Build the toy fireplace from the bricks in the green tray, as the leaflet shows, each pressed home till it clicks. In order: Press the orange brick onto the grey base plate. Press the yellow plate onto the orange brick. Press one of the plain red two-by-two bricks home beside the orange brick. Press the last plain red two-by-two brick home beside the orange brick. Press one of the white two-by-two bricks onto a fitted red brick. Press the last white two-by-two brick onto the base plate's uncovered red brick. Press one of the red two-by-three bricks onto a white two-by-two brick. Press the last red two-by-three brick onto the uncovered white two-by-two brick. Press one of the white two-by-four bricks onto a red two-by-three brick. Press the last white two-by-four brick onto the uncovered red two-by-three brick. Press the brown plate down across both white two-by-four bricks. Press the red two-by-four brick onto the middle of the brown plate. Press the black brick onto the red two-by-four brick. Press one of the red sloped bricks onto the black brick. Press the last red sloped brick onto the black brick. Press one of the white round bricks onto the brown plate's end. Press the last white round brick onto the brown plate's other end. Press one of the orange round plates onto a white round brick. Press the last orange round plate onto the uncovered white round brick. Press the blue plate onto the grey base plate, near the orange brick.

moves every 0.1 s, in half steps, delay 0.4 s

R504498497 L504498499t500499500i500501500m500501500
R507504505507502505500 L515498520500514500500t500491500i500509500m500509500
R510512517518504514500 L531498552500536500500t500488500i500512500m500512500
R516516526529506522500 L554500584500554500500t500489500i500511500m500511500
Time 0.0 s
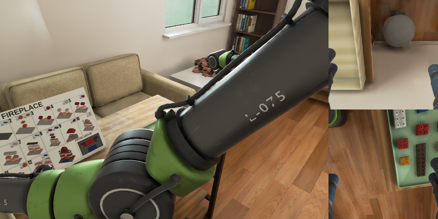C530 R572637486500600500434500575126t500425646i512574647m488574647e601552428 L421637302500600500567500425126t500575645i512426647m488426647e493559304

R522512529534508526500 L569498604500560500500t500489500i500511500m500511500
R526504527536508525500 L580498610500560500500t500489500i500511500m500511500
R527494521536508525500 L582498614500558498500t500489500i500511500m500511500
R526482515538508525500 L582500614500554498500t500489500i500511500m500511500
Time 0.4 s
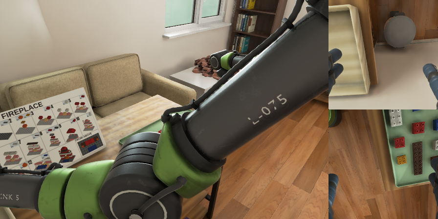C530 R572638488496600506435493575126t500425646i512574647m488574647e602554426 L424637307500600500557500418112t500565646i512436647m488436647e495561305

R529472508538508525500 L580502614500552498500t500489500i500511500m500511500
R531460502539508523500 L578502615502552498500t500489500i500511500m500511500
R534450497539508523500 L578502615502552500500t500489500i500511500m500511500
R535440491539506521500 L578502615502552500500t500489500i500512500m500512500
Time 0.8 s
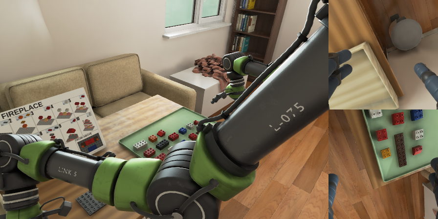C530 R575639493483596524440471575126t500425646i512574647m488574647e611565416 L435637324500600500529499404089t500554646i512448647m488448647e510569311

R539430487537506521500 L578500615502552500500t500499500i500501500m500501500
R539418478539506521500 L578500615502552500500t500491498i500507499m500507499
R541410474539508521500 L578502615502552500500t500495500i500505500m500505500
R542400466539508521500 L576502615502552500500t500492498i500507499m500507499
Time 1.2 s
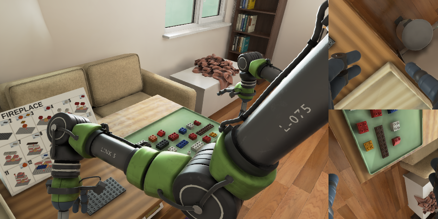C530 R581632494471583548451444567126t500425646i512574647m488574647e620573401 L450637346501600499494499400060t500539646i512462647m488462647e521572316

R543392460539508521500 L576502615502552500500t500483495i500514497m500514497
R534408465532506516500 L576500615504552499500t500495499i500504499m500504499
R521444477 L578500615504550499500t500505502i500497501m500497501
L571500603504548499500
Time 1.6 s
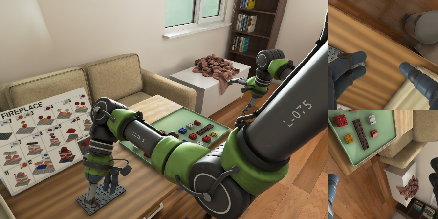C530 R587617492464566566461425554126t500425646i512574647m488574647e628578385 L463638367501600499464499407045t500531645i512469647m488469647e527574320

R502494498 L560502589502542500500
L541500561500532500500
L522500531
hold
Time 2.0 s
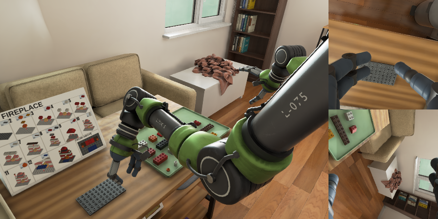C530 R593603487461551577469414541126t500425646i512574647m488574647e633580371 L476638387500600500437500422037t500527645i512473646m488473646e531573326

hold
hold
hold
hold
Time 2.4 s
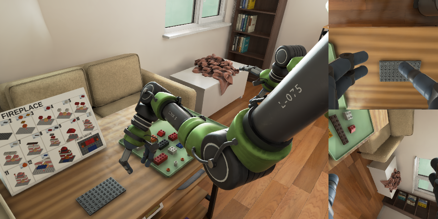C530 R593603487461551577470414541126t500425646i512574647m488574647e633580370 L483638397500600499425500434043t500531646i512471647m488471647e534571331

hold
hold
hold
hold
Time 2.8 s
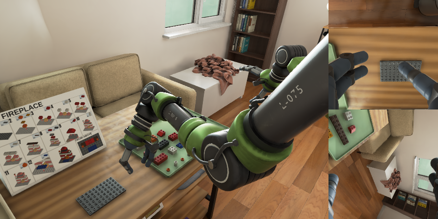C530 R593603487461551577470414541126t500425646i512574647m488574647e633580370 L483638397500600500425500434043t500531646i512471647m488471647e534571331

B503496501
B509489501
B515481502
B520475503
B526468504
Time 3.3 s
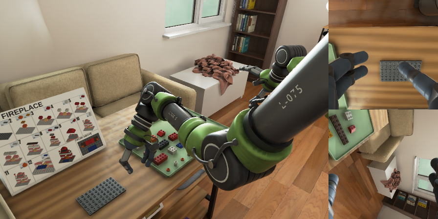C530 R593603487461551577470414541126t500425646i512574647m488574647e633580370 L483638397500600500425500434043t500531646i512471647m488471647e534571331

B531462505
L502498502 B534458506
B537454506
B540450506
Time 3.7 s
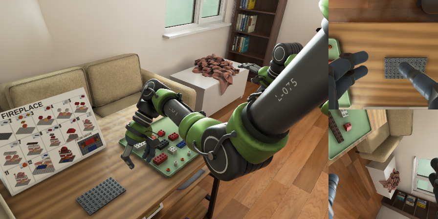C530 R593603495461550577469414541126t500425646i512574647m488574647e634580380 L483638404501600500425501434043t500531646i512471647m488471647e535571340

L502498498 B542448507
B543447507
B544446507
B543446507
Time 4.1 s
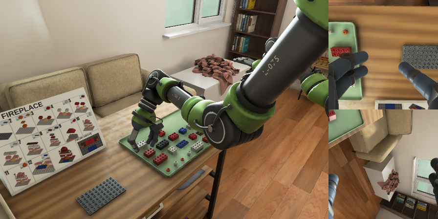C530 R594603519460551576469414540126t500425646i512574647m488574647e637580403 L486638426500600500426500433043t500531646i512471647m488471647e538571362

B542448507
B539451506
B536455506
B533460505
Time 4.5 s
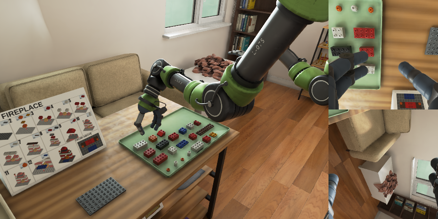C530 R594603548458551575468414540126t500425646i512574647m488574647e640580433 L489638453500600500428500431043t500531646i512471647m488471647e542571390

B529465504
R499496494502500500500 B524470504
B518477503
B513484502
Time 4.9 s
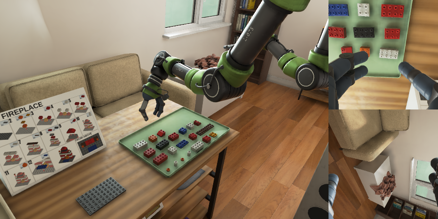C530 R595603575457551574467414539126t500425646i512574647m488574647e642580461 L491638478500600500429500430043t500531646i512471647m488471647e546571416

B507491501
hold
hold
hold
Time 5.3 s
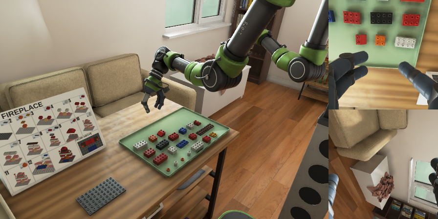C530 R594603592456551574467414539126t500425646i512574647m488574647e644580478 L491638494500600500430500429043t500531646i512471647m488471647e547571432

hold
hold
L500500502
R502508500e500508500 L502508500e498508500
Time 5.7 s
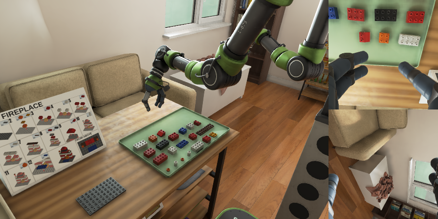C530 R594603594456550574467414538126t500425646i512574647m488574647e644580481 L492638496500600500430500429043t500531646i512471647m488471647e548571434

R501522496e500524500 L501522496e500524500
R501540494e500540500 L501542494e498540502
R499556494e500550500 L501556496e498548502
R500562498e500552500 L500562498e497550505
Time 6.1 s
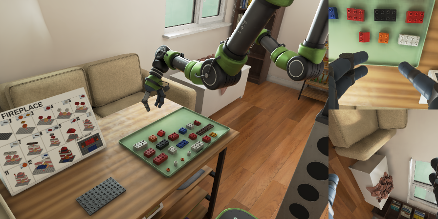C530 R594603594456550574466414538126t500425646i512574647m488574647e644580481 L491638496500600500430500429043t500531646i512471647m488471647e547571435

R500558500e500552500 L500558500e499550504
R502552500e500552502 L500552500e498550502
R502542498e498552502 L502542498e500552500
R501528496e499546504 L501528496e500546500
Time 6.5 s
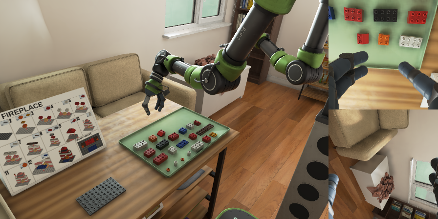C530 R594609594456550574467414538126t500425646i512574647m488574647e644585481 L492645496500600500430500429043t500531646i512471647m488471647e547577435

L501514496
hold
hold
hold
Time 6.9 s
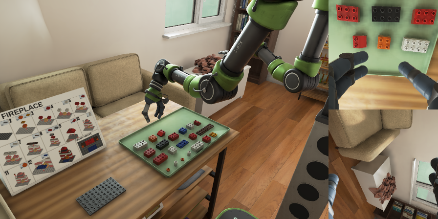C530 R594619594456550574467414538126t500425646i512574647m488574647e644594481 L491654496500600500430500429043t500531646i512471647m488471647e547585435

hold
L502522498
L501546496
L503570494
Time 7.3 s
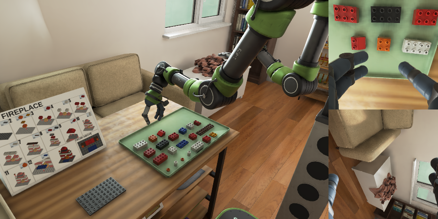C530 R594621594456550574467414538126t500425646i512574647m488574647e644597481 L492656496500600500430500429043t500531646i512471647m488471647e547589434

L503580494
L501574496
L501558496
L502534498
